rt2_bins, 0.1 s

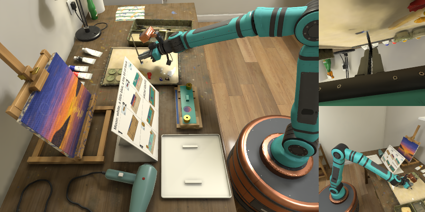R 747 -553 58, 83 -31 -47, 35 94 -1, 5. Base. Camera 811 361 763, -10 -62 -78, -98 21 -4

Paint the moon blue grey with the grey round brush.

0 128 128 128 128 128 128 255 128 128 128
